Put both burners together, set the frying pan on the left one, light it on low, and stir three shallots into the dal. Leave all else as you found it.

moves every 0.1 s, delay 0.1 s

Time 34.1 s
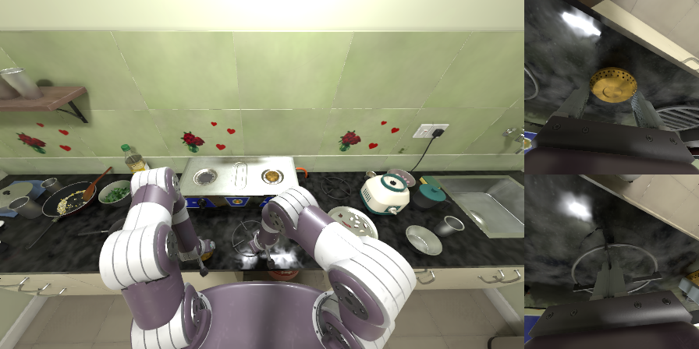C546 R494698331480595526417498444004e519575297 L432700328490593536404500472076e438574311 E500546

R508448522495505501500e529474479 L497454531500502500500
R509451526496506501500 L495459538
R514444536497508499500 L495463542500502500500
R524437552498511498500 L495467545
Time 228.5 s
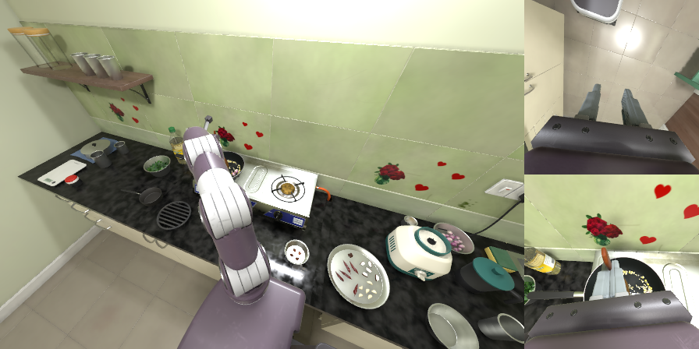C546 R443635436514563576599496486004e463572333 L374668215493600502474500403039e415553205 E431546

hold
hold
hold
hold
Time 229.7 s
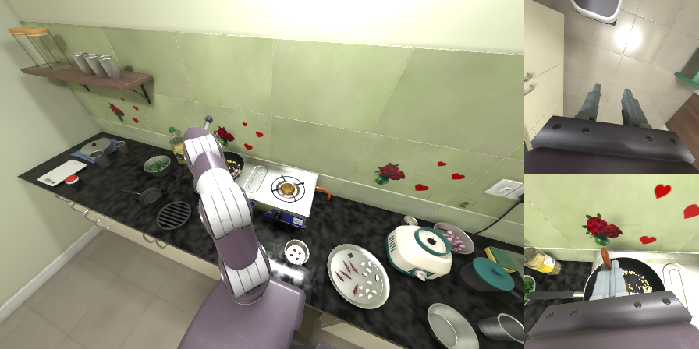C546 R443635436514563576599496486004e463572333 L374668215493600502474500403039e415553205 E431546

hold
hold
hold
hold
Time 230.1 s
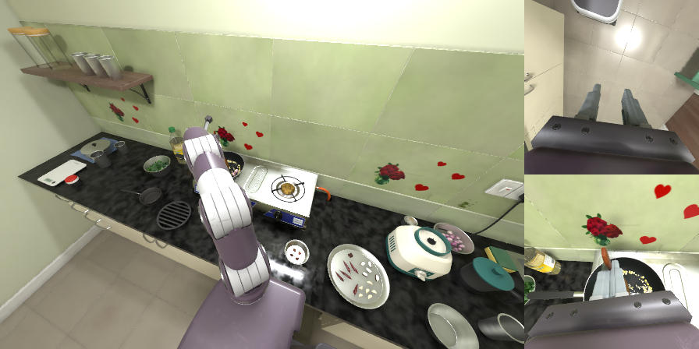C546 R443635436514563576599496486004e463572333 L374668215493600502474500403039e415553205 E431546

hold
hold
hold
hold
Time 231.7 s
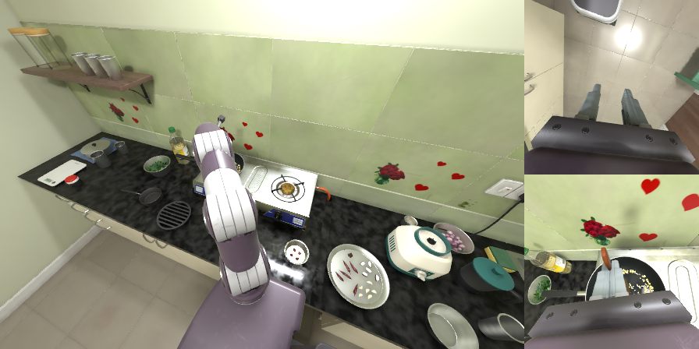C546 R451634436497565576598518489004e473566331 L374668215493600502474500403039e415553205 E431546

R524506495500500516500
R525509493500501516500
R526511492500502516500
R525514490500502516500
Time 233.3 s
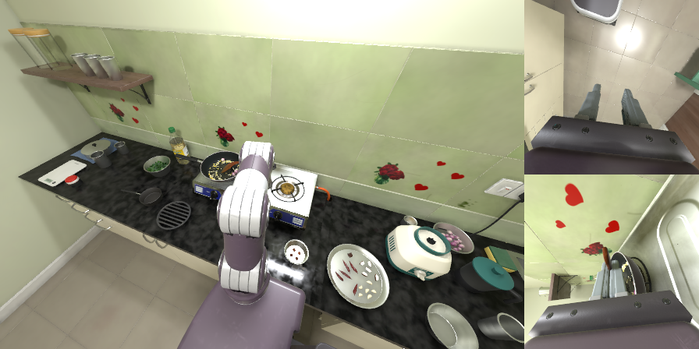C546 R482655420466522592532594489005e496581337 L374668215493600502474500403039e414553205 E431546

R500520488502503503500
R498519490502502502500
R498516492501501500500
R498513495499500498500
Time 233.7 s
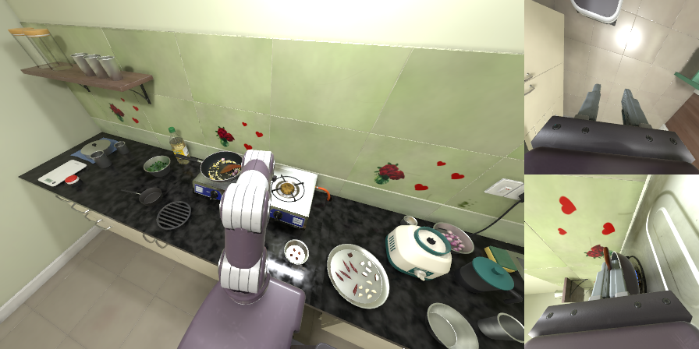C546 R483661415470512595521598495005e497590340 L374668215493600502474500403039e414553205 E431546

hold
hold
hold
hold
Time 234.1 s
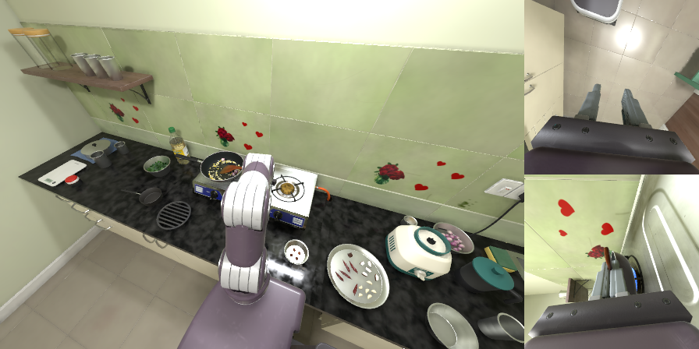C546 R483662415470510595519598496006e497591340 L374668215493600502474500403039e414553205 E431546

hold
hold
hold
hold
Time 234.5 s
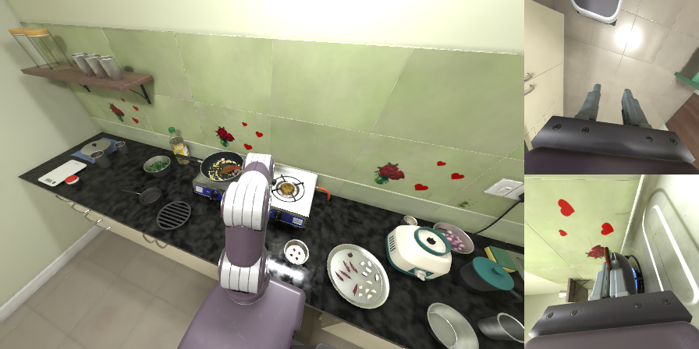C546 R483662415470510595519598496006e497591340 L374668215493600502474500403039e414553205 E431546

hold
hold
hold
hold
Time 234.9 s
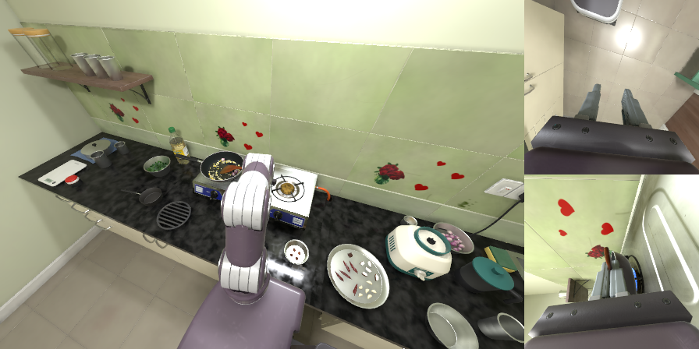C546 R483662415470510595519598496006e497591340 L374668215493600502474500403039e414553205 E431546

hold
hold
hold
hold
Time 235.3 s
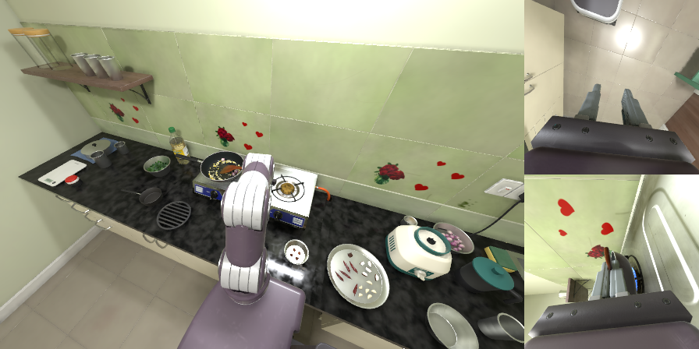C546 R483662415470510595519598496006e497591340 L374668215493600502474500403039e414553205 E431546

hold
hold
hold
hold
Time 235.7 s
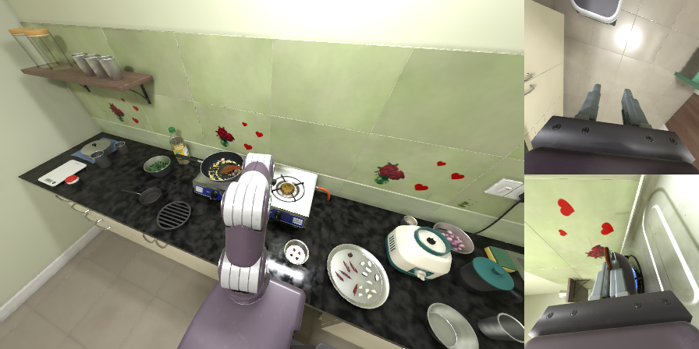C546 R483662415470510595519598496006e497591340 L374668215493600502474500403039e414553205 E431546

hold
hold
hold
hold
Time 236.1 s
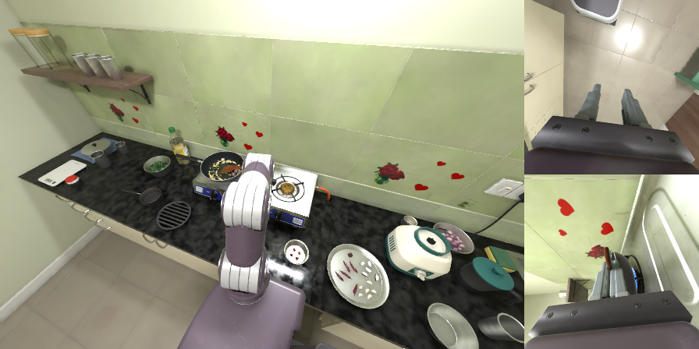C546 R483662415470510595519598496006e497591340 L374668215493600502474500403039e414553205 E431546

hold
hold
hold
hold
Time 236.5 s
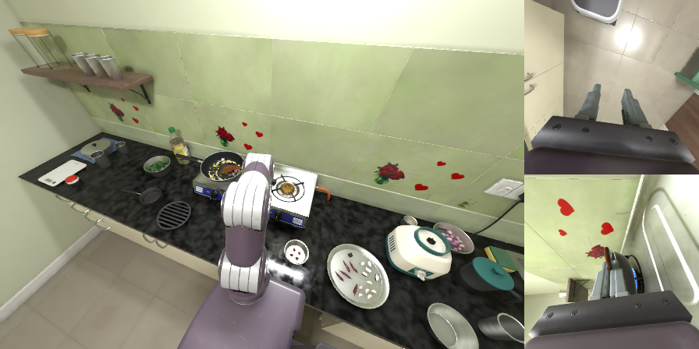C546 R483662415470510595519598496006e497591340 L374668215493600502474500403039e414553205 E431546

hold
hold
hold
hold
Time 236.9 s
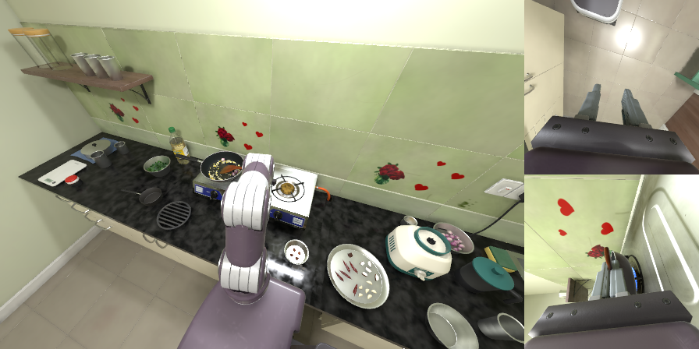C546 R483662415470510595519598496006e497591340 L374668215493600502474500403039e414553205 E431546

hold
hold
hold
hold
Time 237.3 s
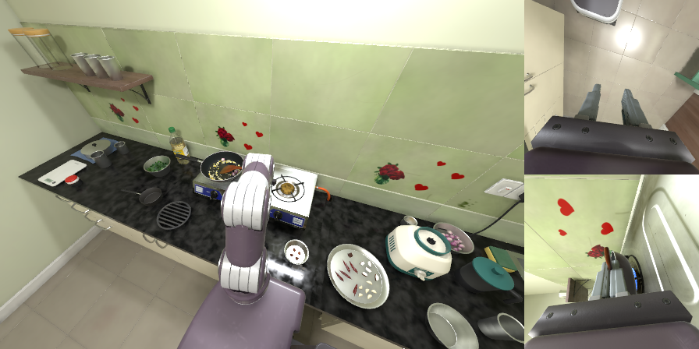C546 R483662415470510595519598496006e497591340 L374668215493600502474500403039e414553205 E431546

hold
hold
hold
hold
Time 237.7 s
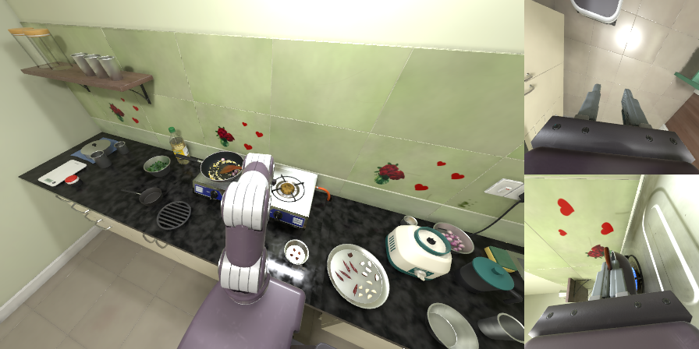C546 R483662415470510595519598496006e497591340 L374668215493600502474500403039e414553205 E431546

hold
hold
hold
hold
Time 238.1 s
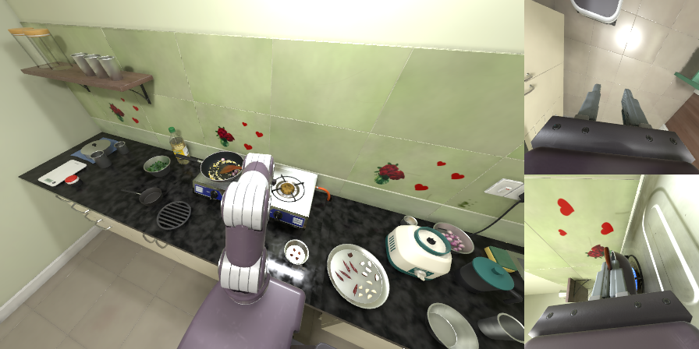C546 R483662415470510595519598496006e497591340 L374668215493600502474500403039e414553205 E431546

hold
hold
hold
hold
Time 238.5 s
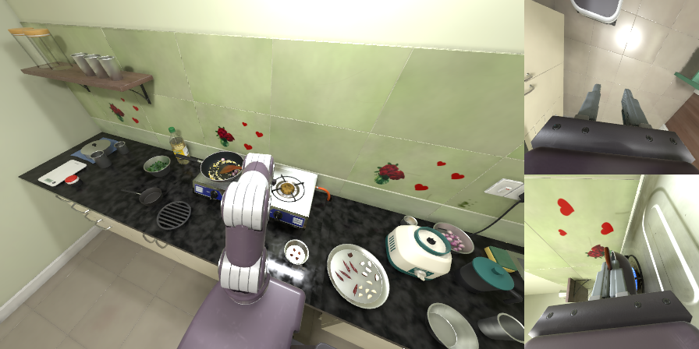C546 R483662415470510595519598496006e497591340 L374668215493600502474500403039e414553205 E431546

R498506499497500495510
R499507499497500495523
hold
R499501500499499496518
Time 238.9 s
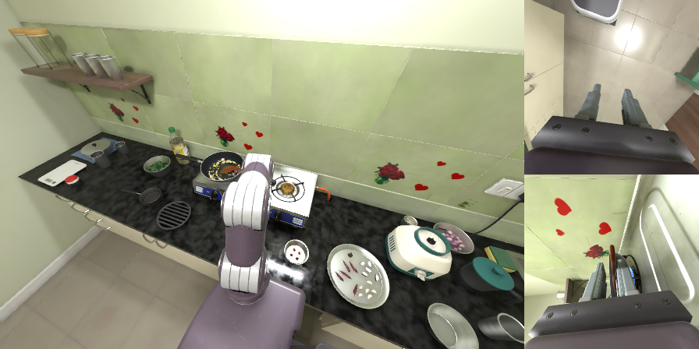C546 R483664414470512595521598494029e497591339 L374668215493600502474500403039e415553205 E431546

hold
R501499496
R504498487
R507497478
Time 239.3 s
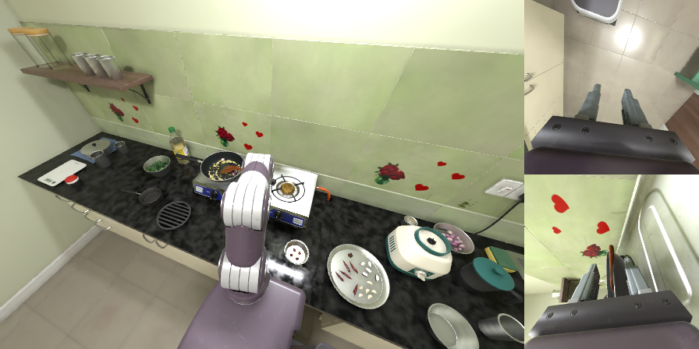C546 R483665414470514594524597494047e497590339 L374668215493600502474500403039e415553204 E431546

R509494471
R510491467498500499506
R511483466493500498500
R511476464488500496507
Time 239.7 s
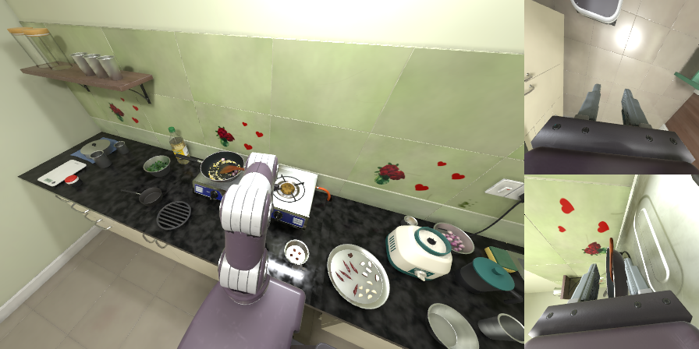C546 R486662401471517594525596490053e501582332 L374668215493600502474500403039e415553204 E431546

R511470464486500495500
R510469463484500494507
R510469464484500494500e494443457 Le501500500
R510471466484501495503
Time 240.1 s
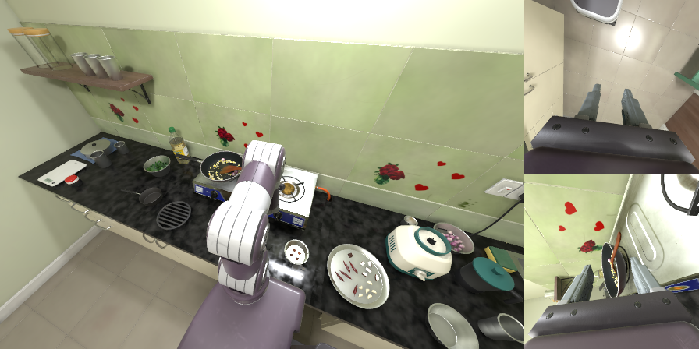C546 R491650387473538588532590471067e500559315 L374669215493600502474500403039e415553205 E431546

R508477473487501497500
R506483480490500498500
R503490490
R501496497498500499500
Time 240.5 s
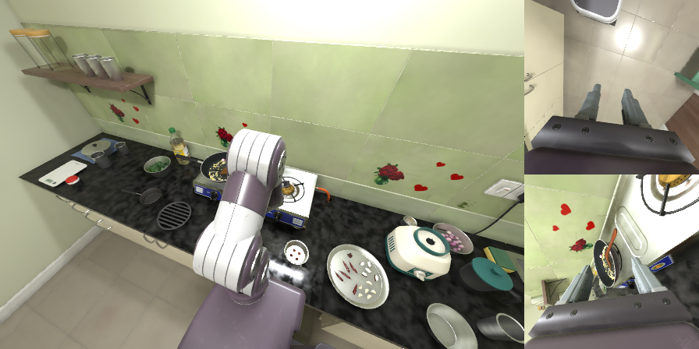C546 R494642377476553581535583456070e497549302 L374669215493600502474500403039e415554205 E431546

hold
hold
hold
hold
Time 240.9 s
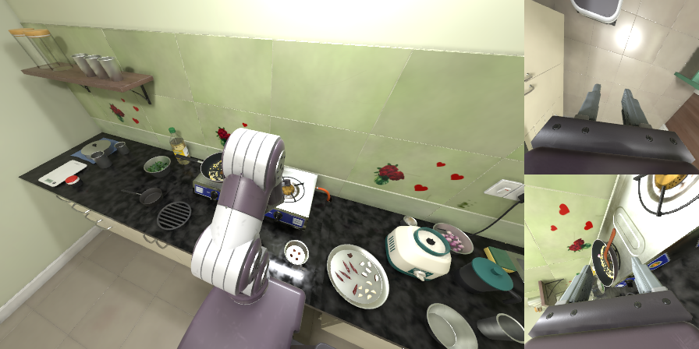C546 R494642376476554581536582455070e496548302 L374669215493600502474500403039e415554205 E431546

hold
hold
R500500500
hold
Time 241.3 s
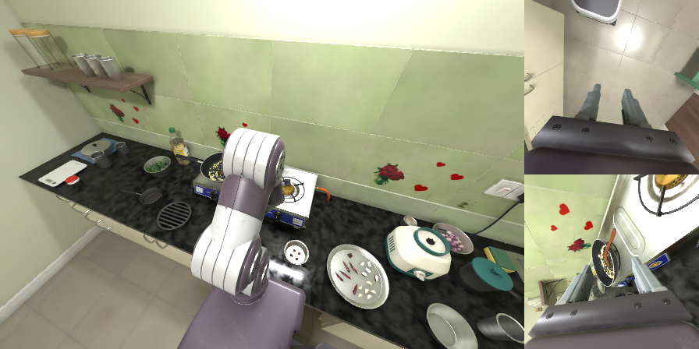C546 R494642376476554581536582455070e496548302 L374669215493600502474500403039e415554205 E431546

hold
hold
hold
hold
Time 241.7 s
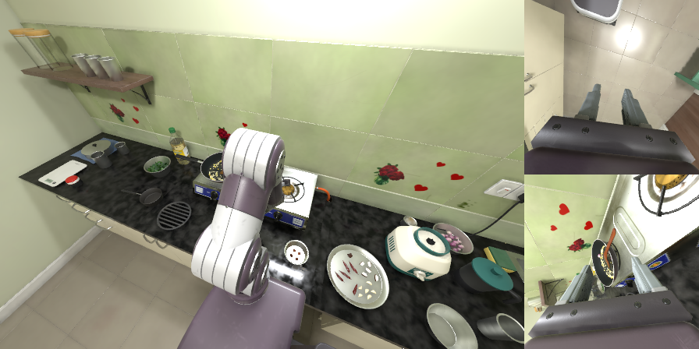C546 R494642377476554581536582455070e496548302 L374669215493600502474500403039e415554205 E431546

hold
hold
hold
hold
